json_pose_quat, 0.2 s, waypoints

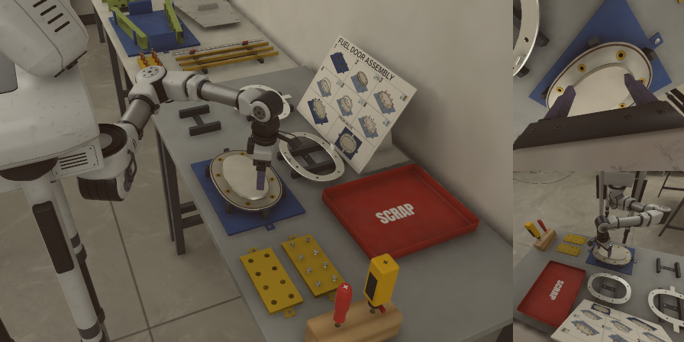R 653 18 933, -1 6 -100, -51 -86 -4, 90. Base. Camera 191 -951 1788, 33 71 -62, 91 -41 1
{"arm": {"position": [0.653, 0.018, 0.933], "rotation": [0.026, -0.964, 0.265, 0.014], "gripper": 0.090}, "base": [0.000, 0.000, 0.000]}

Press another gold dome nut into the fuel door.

{"arm": {"position": [0.651, 0.020, 0.933], "rotation": [0.015, -0.940, 0.340, 0.018]}}
